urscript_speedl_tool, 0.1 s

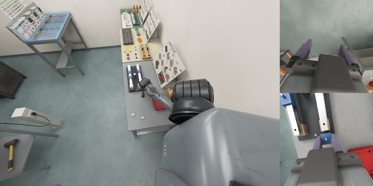R 22 748 490, -6 90 43, 99 0 15, 33. L -469 705 -243, 0 100 0, 22 0 98, 94. Base. Head -77 60. Camera 1673, 0 87 50, 100 0 0

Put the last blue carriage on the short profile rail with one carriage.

speedl(in_tool([0.017, 0.004, 0.008, 0.06, 0.10, 0.03]), a=5) # right
rq_move(192) # right
speedl(in_tool([0.000, 0.000, 0.000, 0.00, 0.00, 0.00]), a=5) # left
rq_move(0) # left
set_base([0.000, 0.000, 0.00])
set_head([0.00, 0.00])
